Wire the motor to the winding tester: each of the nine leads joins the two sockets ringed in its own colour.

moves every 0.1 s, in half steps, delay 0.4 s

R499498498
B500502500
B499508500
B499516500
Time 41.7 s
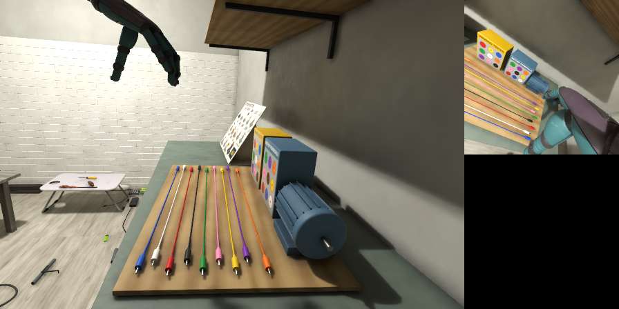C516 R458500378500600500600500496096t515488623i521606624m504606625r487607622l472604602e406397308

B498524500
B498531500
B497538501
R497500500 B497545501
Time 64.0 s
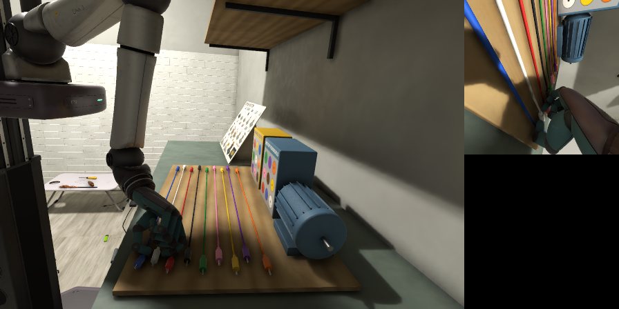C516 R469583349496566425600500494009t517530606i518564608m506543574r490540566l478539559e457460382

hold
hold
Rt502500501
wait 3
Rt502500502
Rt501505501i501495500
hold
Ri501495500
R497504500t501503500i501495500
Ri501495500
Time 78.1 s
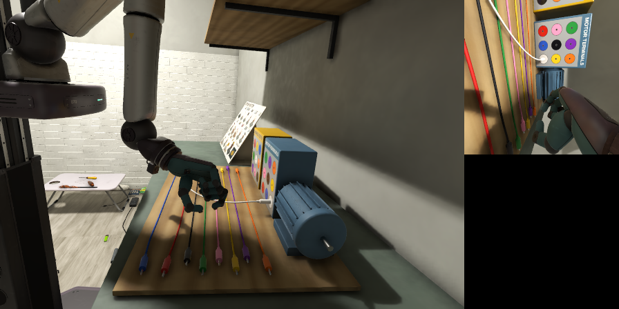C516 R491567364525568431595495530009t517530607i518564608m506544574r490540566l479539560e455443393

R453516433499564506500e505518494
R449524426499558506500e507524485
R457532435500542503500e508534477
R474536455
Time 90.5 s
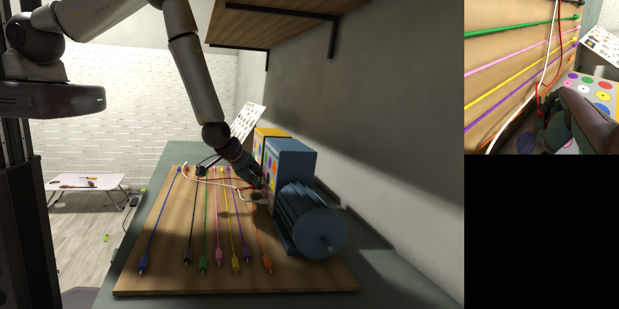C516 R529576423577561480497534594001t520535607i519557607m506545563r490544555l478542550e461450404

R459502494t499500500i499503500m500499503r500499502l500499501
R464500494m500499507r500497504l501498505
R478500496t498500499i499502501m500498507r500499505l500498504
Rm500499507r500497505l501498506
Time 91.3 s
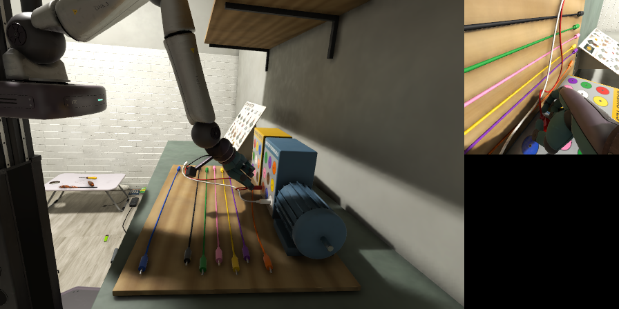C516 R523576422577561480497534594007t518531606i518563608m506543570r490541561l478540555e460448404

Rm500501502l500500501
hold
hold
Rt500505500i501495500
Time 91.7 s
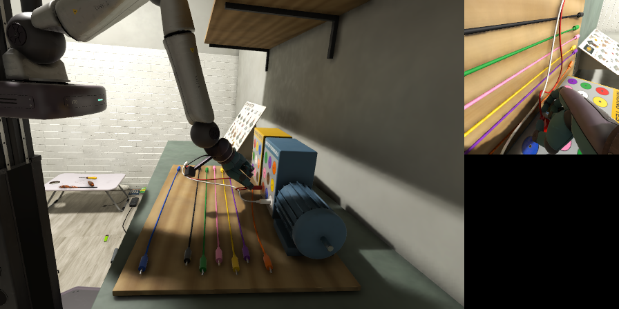C516 R523576422577561480497534594008t518531606i518563608m506543574r490540566l479539559e460448404

hold
Ri501495500
Ri500495500
Ri500495500
Rt499496500i500495500
Rt500498500i500499500
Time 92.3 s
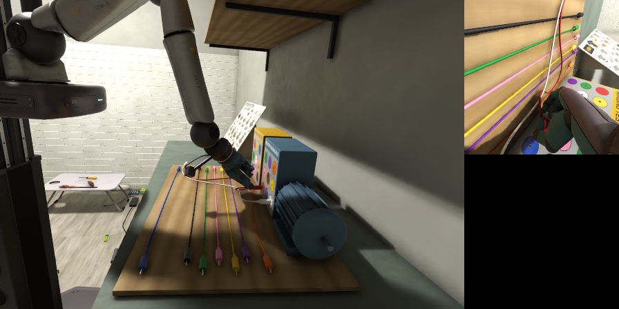C516 R523576422577561480497534594002t518535606i519559608m506544574r490540566l479539560e460448404

Rt500502499i501497498m500500499r500500499l500500499
Rt501507497i501495496m500500497r500500497l501500497
Rt501509496i502493495
Ri501493496m500500497r500500497l501501497
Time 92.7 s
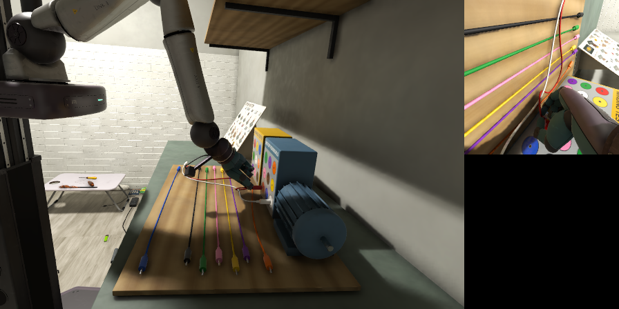C516 R523576422577561480497534594000t518534606i519554608m506544574r490540566l479539560e460448405

Rm500500497r500500497l501501497
R500498500m500500497
R506498501i501494497m500500497r500500497l500500498
R510496500t501504498i501496498m500500497r500500497l500500498
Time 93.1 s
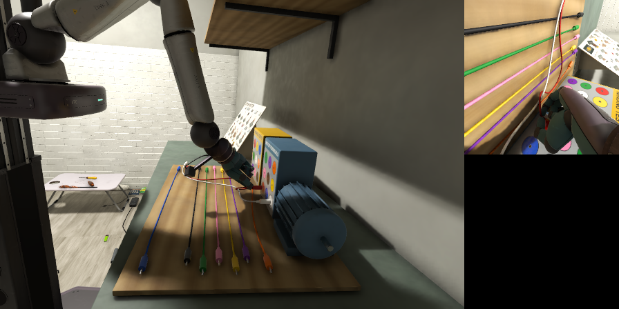C516 R523576422577561480497534594000t518536606i520553607m506544571r490540563l479539557e460448404

R516496501i501495498m500500497l500500498
R517494500t500505498i501494497m500500497r500501498l500501498
R520494501t500506498i501493497m500500497r500501498
R520492501i501493496m500501498l500501499
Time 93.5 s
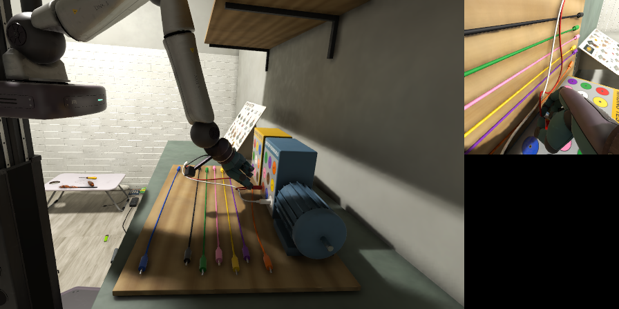C516 R523576422576561480497534594000t518536606i519553607m506544568r490540560l479540554e460448405

R519494499t500507497r500501499l500501499
Rm500501499
Rr499501499l500501499
Rr499501499
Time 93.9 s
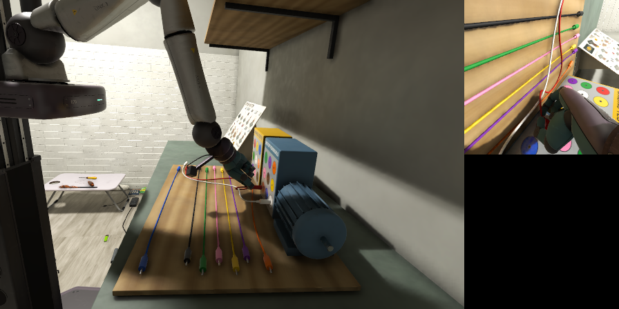C516 R524576423576562480497534594000t519536605i519553607m506544564r490541557l479540552e460449404

hold
hold
hold
R506496498500500500500r500501500
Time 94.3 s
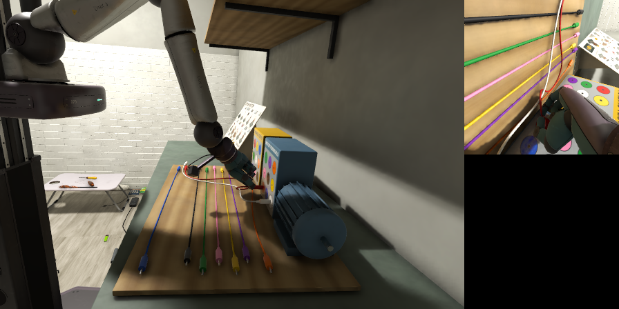C516 R524576423576562480497534594000t519536605i519553607m506545563r490542556l478542551e460449404

R502498499t500504499i501497499m500500502r500500501l500499501
R499498498t499498501i499505500m500499507r500499506l501498505
R496498498t499494502i499510501m500500507l501497506
R494492499t499493503i498511501m500498508r500499504l501498507
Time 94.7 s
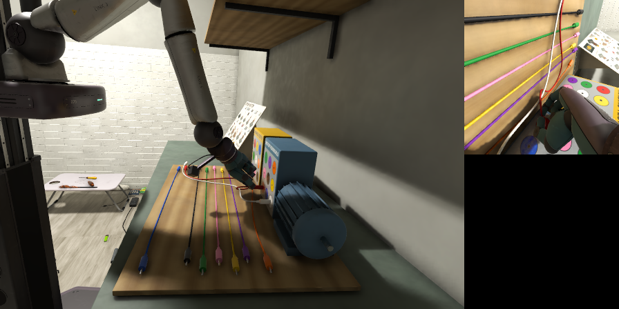C516 R524576423576562480496534594000t519536605i519553607m506545563r490542556l478542551e460449404

R489486498t499493502r500498504
R475476488t499497500i499502500m500499504
R456466475500502500500m500501502r500499503
R436464450503512500500t500501499i500499500l500500501
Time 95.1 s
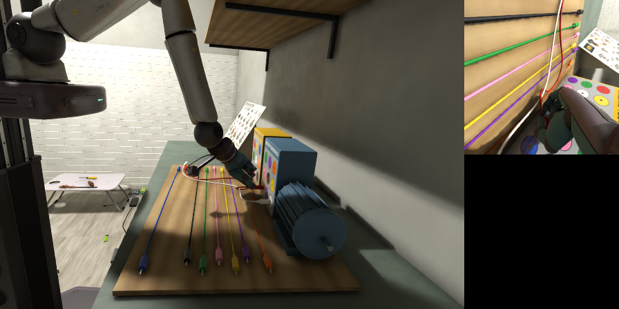C516 R524576423576562480497534594004t518534606i518560607m507544569r490541561l479539556e460448404

R423466427507522500500r500501501
R418474411510536500500r500501501
R422480406512548499500
R427488409513556498500
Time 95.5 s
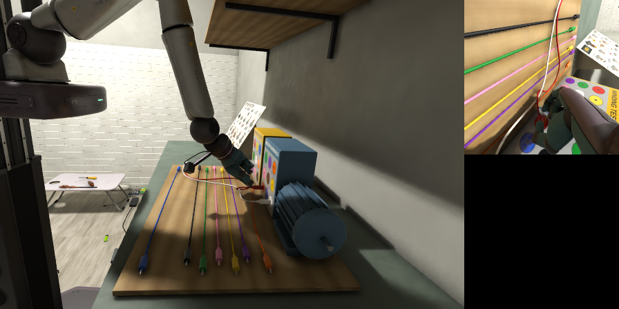C516 R520572420576562480497534594010t517529607i518564608m507543574r490539565l479539559e457442403

R434492412512558496500
R436496415511560495500e491500470
R440496417511560495500
R442498421511560492500
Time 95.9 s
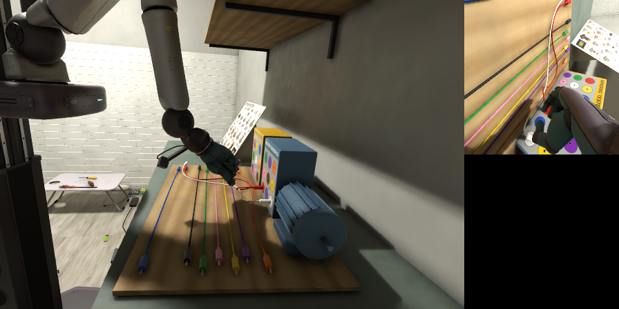C516 R504567402568564464523527593009t518530606i518564608m507544574r490540566l478539560e453437397

R445498421511558492500
R445500421510558490500
R445502421510560490500
R443504418509560489500
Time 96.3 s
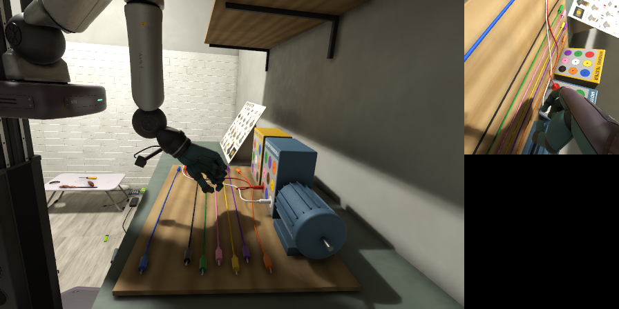C516 R494567389556565449553520583009t518530606i518564608m507544574r490540566l478539560e451437392

R441504415506560488500
R438508407505558487500
R436512401504556488500e487530443
R434520398503546491500
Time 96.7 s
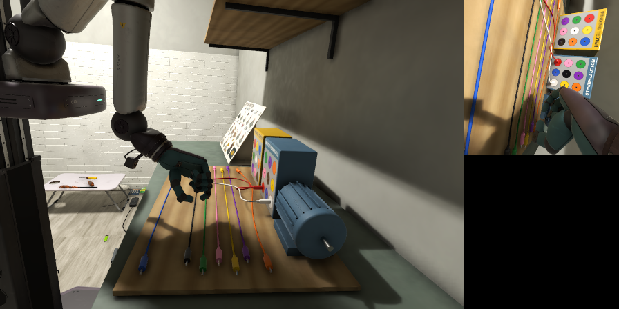C516 R484567374538566436580511559009t518530606i518564608m507544574r490540566l478539560e451440386

R438526400503534493500
R454532423501520494500
R475530449
R490522478
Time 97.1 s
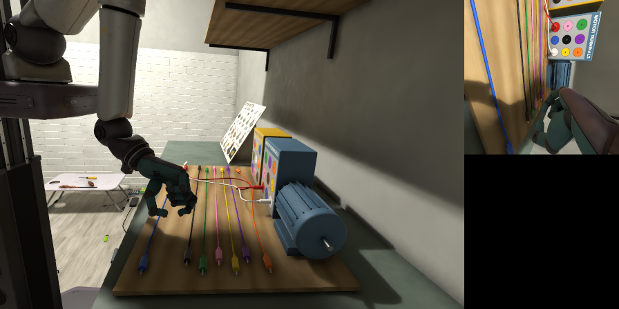C516 R472569357519567428596503528009t518530606i518564608m507544574r490540566l478539560e449445376

hold
hold
hold
hold
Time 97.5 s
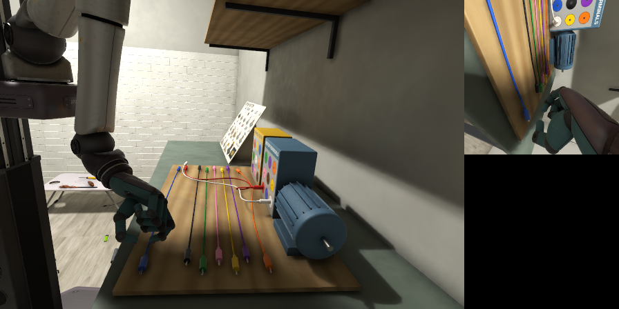C516 R465574344512567427599500516009t518530606i518564608m507544574r490540566l478539560e447452369

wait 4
R500498503
hold
hold
hold
R501520502500502500500
R501538502500504500500
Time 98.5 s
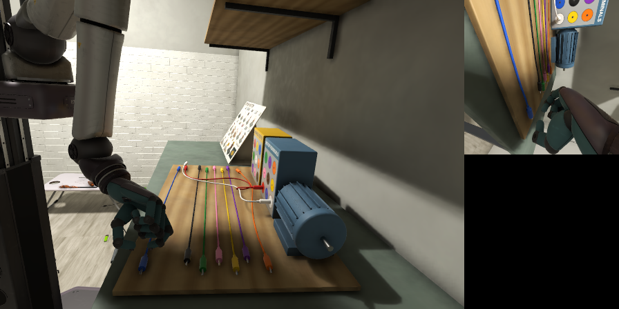C516 R465575344512567427599500516009t518530606i518564608m507544574r490540566l478539560e447452369

R502544503
R501532502
R500518500
R498510501
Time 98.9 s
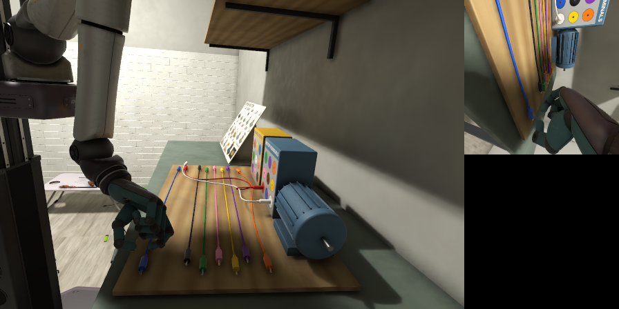C516 R465578344511567427599500515009t518530606i518564608m507544574r490540566l478539560e448455369

hold
R498502501
hold
hold
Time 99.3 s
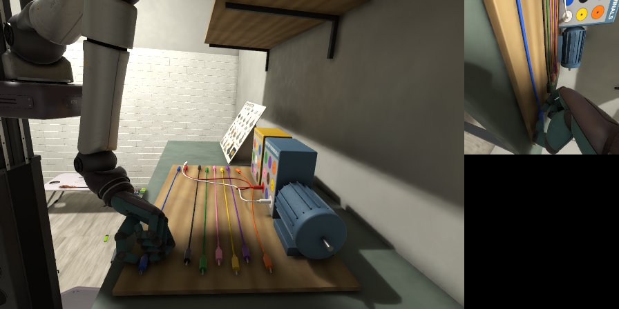C516 R465583344511567426599500515009t518530606i518564608m507544574r490540566l478539560e450460368

hold
Rt501504500i501495500
Rt500504500
Rt500504500
Rt500503500i501494499
hold
Rt500498500i500495500
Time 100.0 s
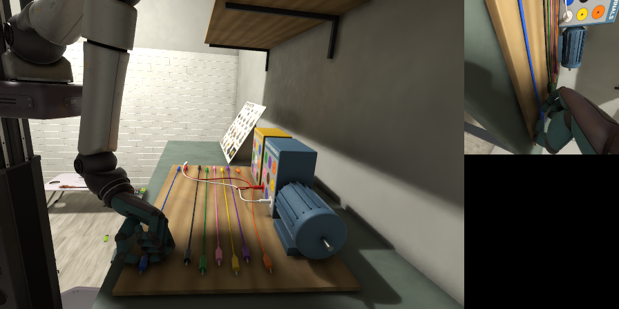C516 R466583344511567426599500515005t517533606i518561608m507544574r490540566l478539560e450460368

Rt501502498i501495498
Rt502515491i503485490m500500498r500500498l501501498
Rt504526483i506477482m500500497r500500497
Rt504527480i506475479m500500497l501500497
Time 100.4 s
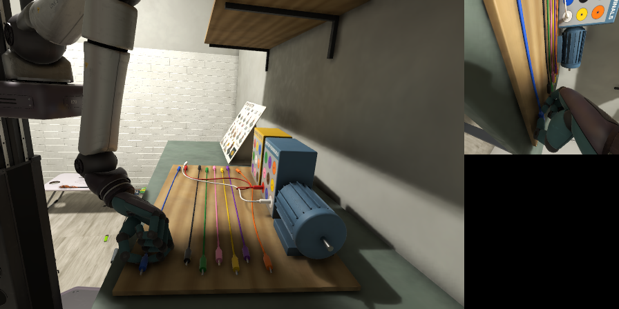C516 R466583344511567426599499515002t517534606i518559608m507544574r490540566l478539560e450460368

Rt504529479i506474478m500500497r500500497l501500497
Rm500500497r500500497
Rm500500497l500500498
Rm500500497r500500497l500500498
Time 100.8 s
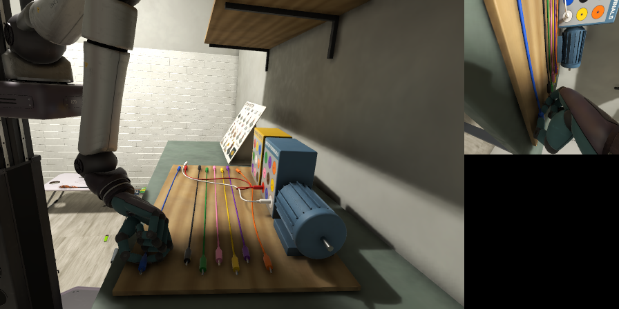C516 R465583344511567426599500515001t518535606i519557608m507544571r490540564l479540558e450460368

R497500500
R497494500m500500497r500501497l500501498e495494496
R499478506e494476502
R504454517t504526479i506474478m500500497r500501498l500501498e492454513
R518442543500492500500t503523483i505476482m500500497r500501498l500501498e499438530
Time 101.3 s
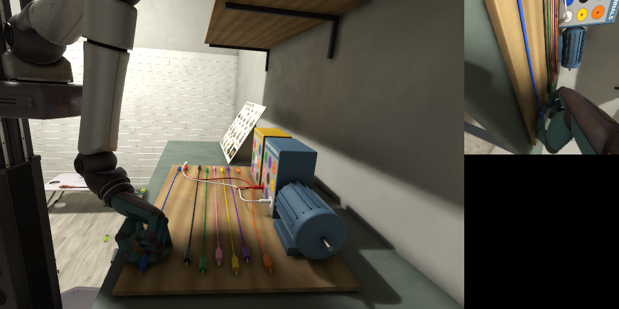C516 R465583344511567427599500515000t518536606i519558608m507544567r490540559l479539554e450460368

R538444576500476503500t502519487i504480486r500501497e506440544
R555458596500458503500t501515490i503483489m500501497l500501498
R561472601500446503500t501513492i503485491m500501499r499501499
R558486594500438503500r499502500
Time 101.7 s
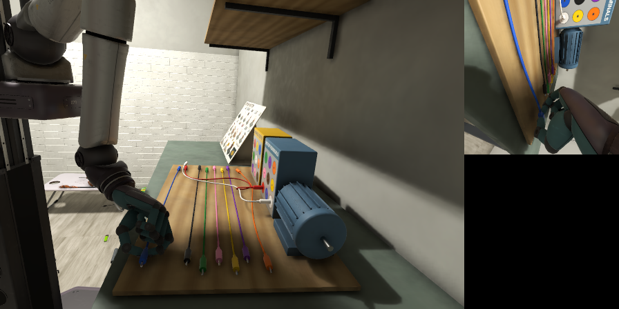C516 R466577347512567427599500516000t518536606i519558608m507544564r490541557l478541552e448453370

R555492586500436503500t502516489i504483488
R553498580500434503500t502520487i504481486
R553500576500434503500t503522484i505478483m500500501l500500501
R553502573500434503500t503525482i506476481
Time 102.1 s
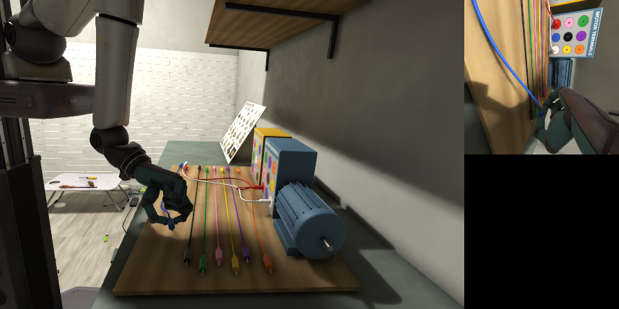C516 R477571364531567433590502544001t518535606i518557608m507545562r490542555l478542550e451446379

R553502573500434503500t504527479i506474478e501498509
R556504573498434501500t504528478i506473476
R557506572498434501500
R561508574498434501500
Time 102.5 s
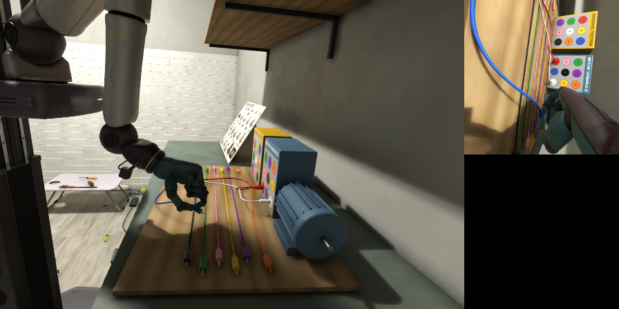C516 R490571380556568453561504579001t518535606i519557608m507545562r490543556l478542551e452445383

R569510578498436501500
R580512580498440501500
R594516579498448501500
R590516566498462501500
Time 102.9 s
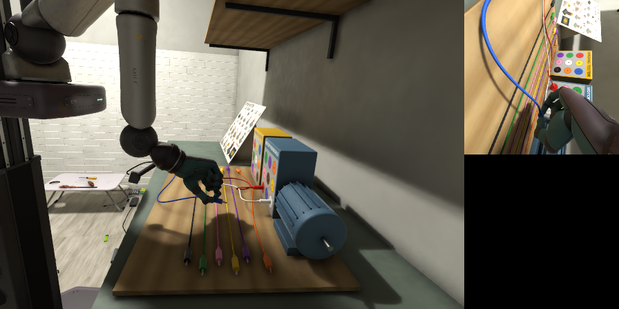C516 R500572393569568474530506595000t518536606i519558608m507545563r490543556l478542551e454445385

R574512543500478500500t504526479i506474477
R546508521
R522504507t503523483i505476481m500500499l501500499
R506500501t502520487i505479485m500501498r500501498l500501499
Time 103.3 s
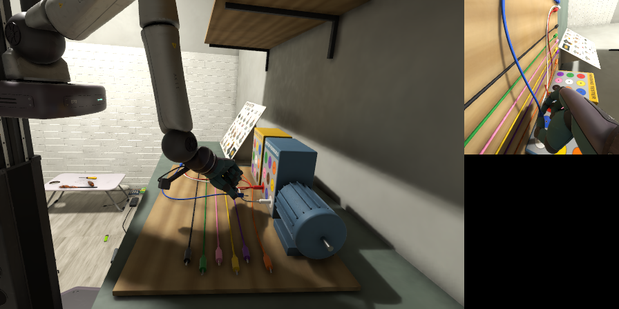C516 R517575408573568498496507600000t518536606i519558609m507545563r490543556l478542551e458451392

Rt500516490i503483489
Rt500513491i503485490r500500499
Rm500500501
hold
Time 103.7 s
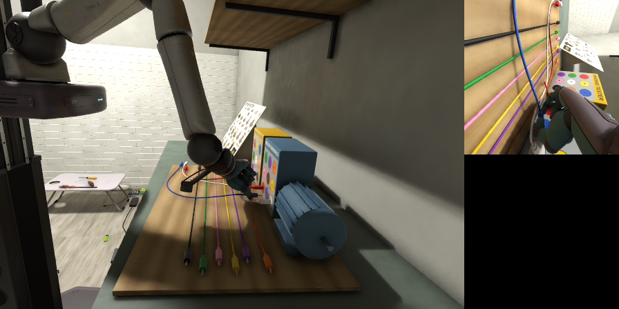C516 R522576410573568500494507600001t519536607i518557608m507545561r490544555l478542550e460454395

Rt501514492r500500501l501499501
hold
hold
R503496500504498499500
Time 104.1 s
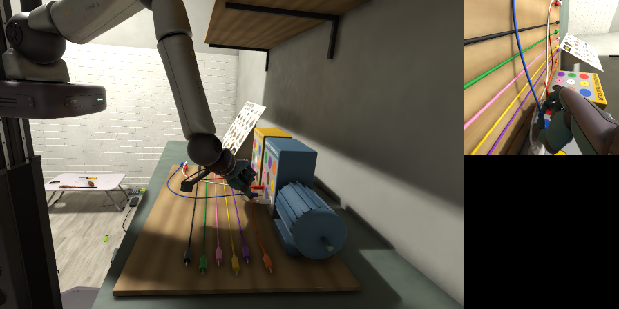C516 R522576410573568500494507600001t518535606i519557608m507546562r490544555l477543550e460454395

R508494501506496498500
R511494502506496498500
R511498502
R508498501
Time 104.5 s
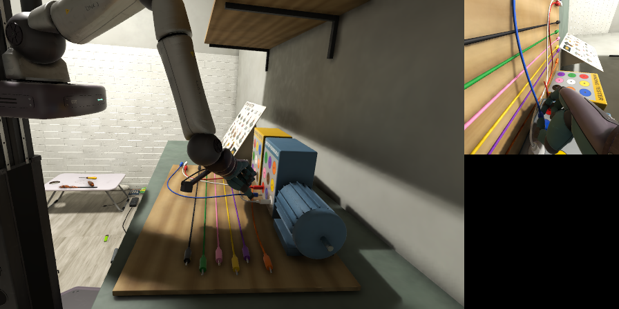C516 R522576410573568500494506600002t518535606i519557608m507546562r490544556l478542551e460454394

R508498501
R510498500
R510500500
R507498500
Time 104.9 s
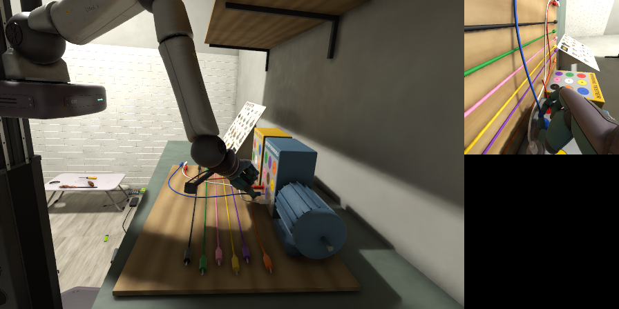C516 R524576411574567504492504600002t518535606i519557608m507546562r490544556l478542551e461455394

hold
Rt502517490i503483488m500499501
Rt502520488i504481486
Rt503522486i505478483
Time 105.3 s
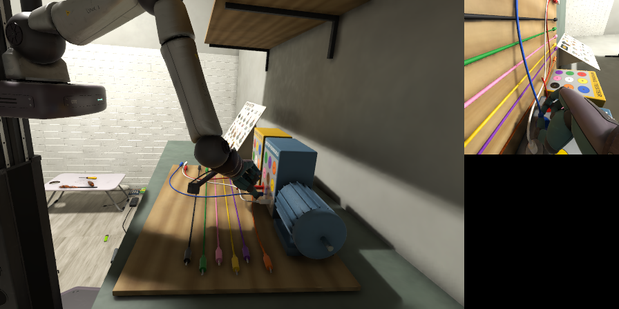C516 R526576411574567504492504600002t517535606i519557608m507546562r490544556l478542551e461456394

Rt503519489i504481486m500501499r500500499
Rt502514492i503485490l500500499
Rt502514493
Rl501500500
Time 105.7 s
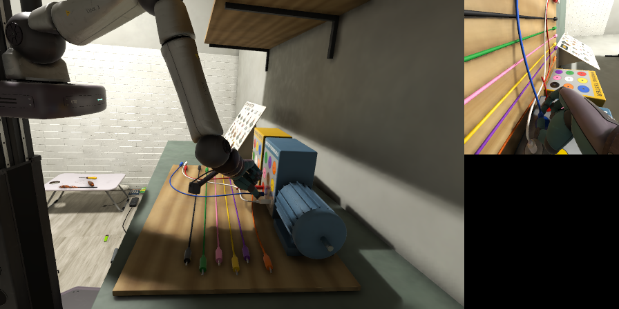C516 R526575411574567504492504600001t517535606i519557608m507545563r490544556l478542551e461456394

R502500499t502512494i503487492m500499501l501500501
R507500500t502511494i503488492r500500501
R514498500t501510495i502489493
R517498500t501512494i503487492
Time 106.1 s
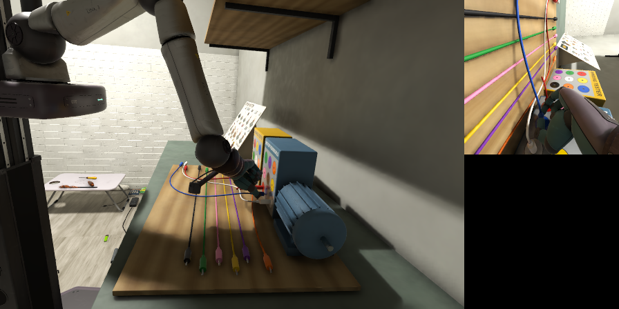C516 R526575411574567504492504600002t517535606i518557608m507546562r490543555l478542550e461456395

R520498501t501514492i503486491
R520500501t501516491i503485490
R517498500t501518490i504483489
Rt501519489i503482488
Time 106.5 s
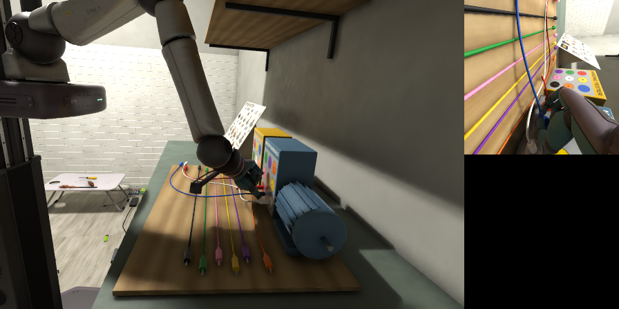C516 R528575411574567504492504600001t518535606i518557608m507545563r490543556l478542551e461457395

Rt501520488
Ri504482488
hold
hold
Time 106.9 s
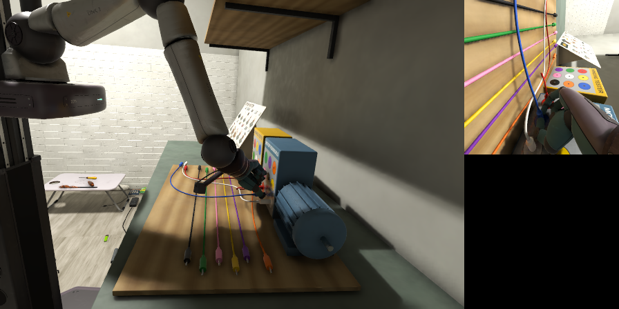C516 R529575411574568504492504600001t519535606i519557607m507545563r490543556l478542551e462457395

hold
hold
R502498499t500512494i502488494
R499498498t500502499i500498499
